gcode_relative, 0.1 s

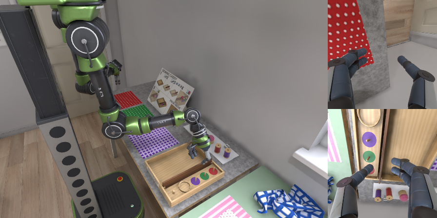R 435 -448 119, 0 0 -100, -21 98 0, 40, tips 0 -29 146, 12 28 147, -12 27 146. L 375 597 137, 8 37 -93, 21 90 38, 69, tips 0 44 146, 12 -43 146, -12 -43 146. Base. Camera -36 -910 837, 42 72 -56, 86 -50 0

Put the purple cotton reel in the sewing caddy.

T1 G91 G1 X15.9 Y-0.3 Z1.2 A0.2 B-0.5 C4.1 S39.8
T2 G91 G1 X0.0 Y0.0 Z0.0 A0.0 B0.0 C0.0 S69.7
